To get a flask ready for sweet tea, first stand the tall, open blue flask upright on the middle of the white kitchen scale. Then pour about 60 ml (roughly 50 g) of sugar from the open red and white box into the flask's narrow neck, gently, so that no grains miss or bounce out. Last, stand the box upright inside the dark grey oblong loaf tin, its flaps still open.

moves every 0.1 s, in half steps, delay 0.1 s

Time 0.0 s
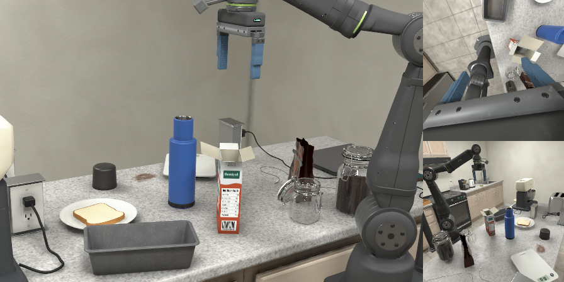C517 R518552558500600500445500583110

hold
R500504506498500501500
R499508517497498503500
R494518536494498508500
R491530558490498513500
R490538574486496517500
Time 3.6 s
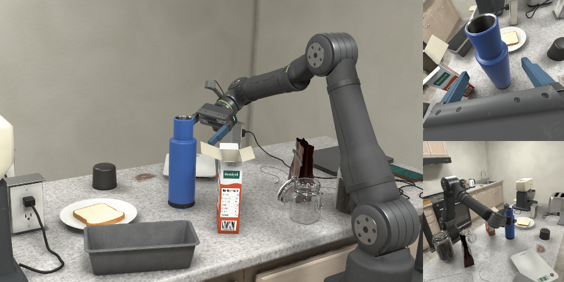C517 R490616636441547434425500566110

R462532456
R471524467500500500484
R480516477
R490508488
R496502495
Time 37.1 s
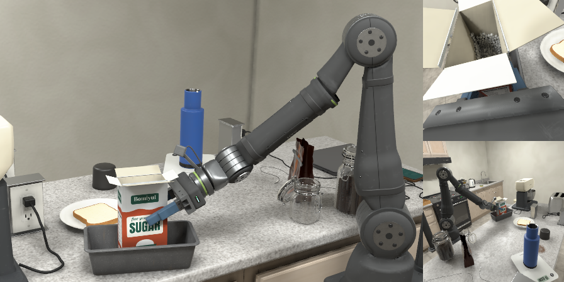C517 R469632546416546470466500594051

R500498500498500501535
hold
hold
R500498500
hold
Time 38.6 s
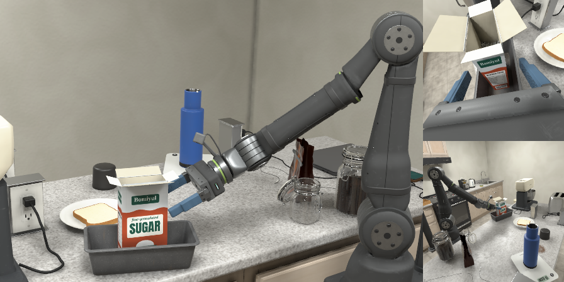C517 R483623551416545470466500594101

R544460517
R529472509
R514486504
hold
hold
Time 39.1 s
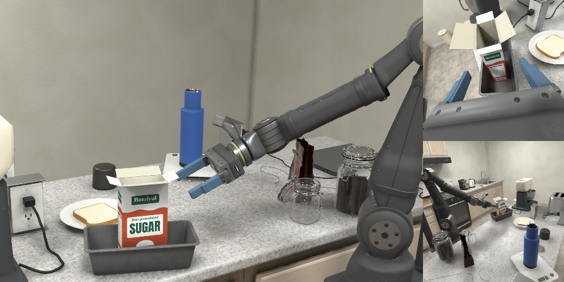C517 R490616553416545470466500594101

R500500500
hold
hold
hold
hold
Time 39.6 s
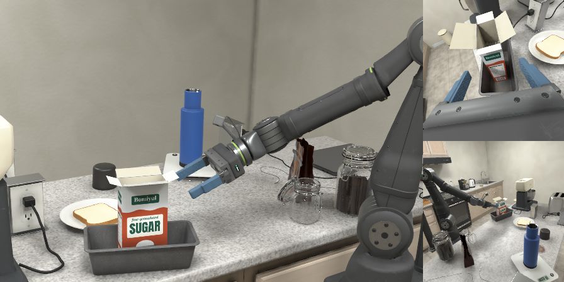C517 R490616553416545470466500594101

hold
hold
hold
hold
hold
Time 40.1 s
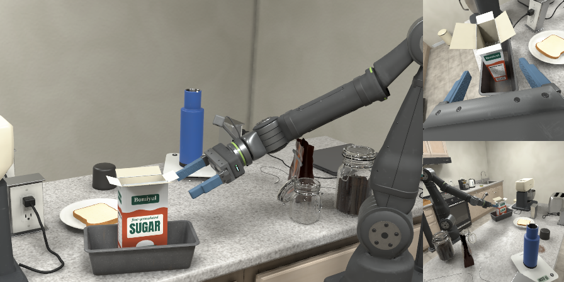C517 R490616553416545470466500594101

hold
hold
hold
hold
hold
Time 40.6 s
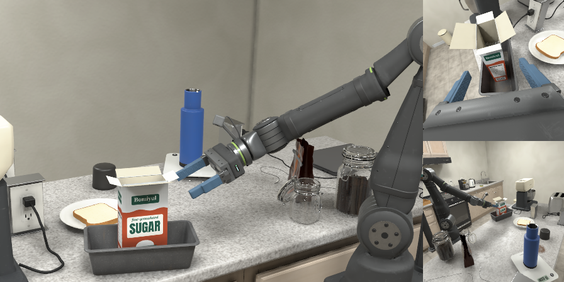C517 R490616553416545470466500594101

done
